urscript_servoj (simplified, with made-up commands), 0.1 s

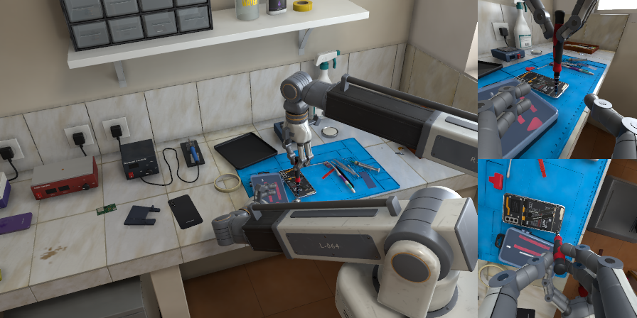R joints -35 93 214 -1 -94 -164, 571 189 144, 0 -1 -100, -95 -31 0, 6, tips 0 -13 145, 12 12 146, -12 9 147. L joints 38 62 85 76 -89 -28, 531 244 66, 52 -83 -22, -85 -53 0, 69, tips 0 44 145, 12 -42 147, -12 -43 147. Torso joints 663. Camera -360 583 896, 79 -19 -59, -28 -96 -7
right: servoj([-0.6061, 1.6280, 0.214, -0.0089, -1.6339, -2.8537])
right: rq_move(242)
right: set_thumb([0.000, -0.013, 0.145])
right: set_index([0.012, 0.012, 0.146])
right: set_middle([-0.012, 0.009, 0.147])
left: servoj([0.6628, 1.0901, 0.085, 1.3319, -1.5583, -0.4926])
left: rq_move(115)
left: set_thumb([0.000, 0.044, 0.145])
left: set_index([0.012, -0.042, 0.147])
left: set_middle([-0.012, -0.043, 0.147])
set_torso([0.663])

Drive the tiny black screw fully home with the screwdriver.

right: servoj([-0.6055, 1.6247, 0.214, -0.0089, -1.6310, -2.8542])
right: rq_move(255)
right: set_thumb([0.000, -0.005, 0.142])
right: set_index([0.012, 0.004, 0.143])
right: set_middle([-0.012, 0.005, 0.145])
left: rq_move(114)
left: set_index([0.012, -0.043, 0.147])
